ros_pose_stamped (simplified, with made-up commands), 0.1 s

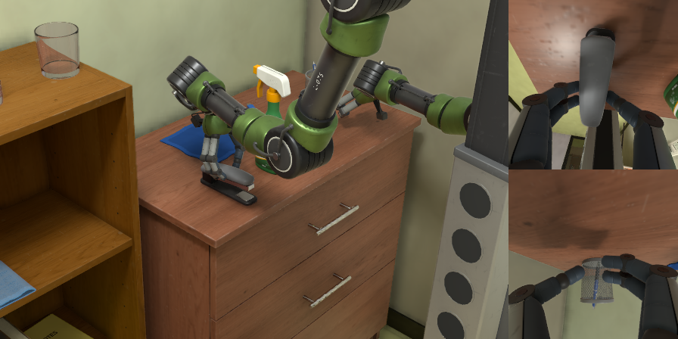R 582 -296 45, 68 -6 -73, 3 100 -5, 21, tips 0 -20 129, 12 19 131, -12 19 131. L 494 177 60, -31 6 -95, 12 -99 -10, 32, tips 0 25 145, 12 -24 146, -12 -25 146. Camera -761 1136 994, 66 -55 -51, -63 -78 3
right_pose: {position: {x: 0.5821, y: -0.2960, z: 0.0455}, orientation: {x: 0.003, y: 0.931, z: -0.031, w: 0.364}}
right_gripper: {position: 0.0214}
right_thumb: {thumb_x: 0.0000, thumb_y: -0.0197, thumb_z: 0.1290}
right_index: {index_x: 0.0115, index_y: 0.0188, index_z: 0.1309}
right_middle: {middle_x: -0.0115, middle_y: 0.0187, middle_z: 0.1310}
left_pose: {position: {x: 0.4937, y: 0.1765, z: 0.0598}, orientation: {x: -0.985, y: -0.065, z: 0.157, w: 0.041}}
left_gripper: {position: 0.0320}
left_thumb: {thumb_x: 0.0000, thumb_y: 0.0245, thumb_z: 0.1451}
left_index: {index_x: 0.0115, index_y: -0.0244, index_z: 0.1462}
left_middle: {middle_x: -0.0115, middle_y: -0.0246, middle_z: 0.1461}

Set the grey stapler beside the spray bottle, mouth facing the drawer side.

right_pose: {position: {x: 0.5820, y: -0.2961, z: 0.0455}, orientation: {x: 0.003, y: 0.931, z: -0.031, w: 0.364}}
right_gripper: {position: 0.0212}
right_thumb: {thumb_x: 0.0000, thumb_y: -0.0189, thumb_z: 0.1289}
right_index: {index_x: 0.0115, index_y: 0.0190, index_z: 0.1308}
right_middle: {middle_x: -0.0115, middle_y: 0.0186, middle_z: 0.1311}
left_pose: {position: {x: 0.4927, y: 0.1770, z: 0.0541}, orientation: {x: -0.985, y: -0.065, z: 0.157, w: 0.041}}
left_gripper: {position: 0.0172}
left_thumb: {thumb_x: 0.0000, thumb_y: 0.0048, thumb_z: 0.1387}
left_index: {index_x: 0.0115, index_y: -0.0071, index_z: 0.1404}
left_middle: {middle_x: -0.0115, middle_y: -0.0072, middle_z: 0.1405}
